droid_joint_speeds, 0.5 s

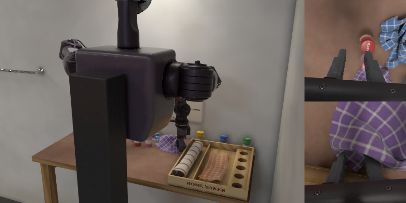R joints 82 -9 -123 46 -60 15 36, 548 28 16, 0 0 -100, 90 43 1, 30. L joints 103 55 -114 108 -76 3 61, 454 265 161, 0 0 -100, 99 17 0, 30. Torso joints 831. Base. Camera -732 -539 672, 83 48 -28, 50 -87 0

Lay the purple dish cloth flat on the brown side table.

[-0.02, -0.02, -0.01, -0.04, 0.01, 0.01, -0.01, 0.73, 0.00, 0.00, 0.00, -0.01, 0.00, 0.00, 0.00, 0.73, 0.000, 0.000, 0.000, 0.000]
